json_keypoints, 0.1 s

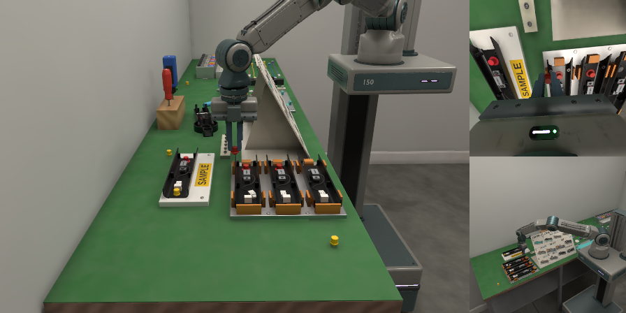R 499 -508 77, 0 0 -100, 2 100 0, 12. Base. Camera 1407 -516 446, -91 1 -40, 1 100 -1
{"arm": {"points": [499.0, -507.4, 196.9, 499.0, -523.8, 77.0, 499.8, -491.6, 76.9]}, "base": [0.0, 0.0, 0.000]}

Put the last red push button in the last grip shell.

{"arm": {"points": [513.6, -462.8, 197.8, 513.9, -473.0, 77.8, 514.4, -453.0, 77.8]}}
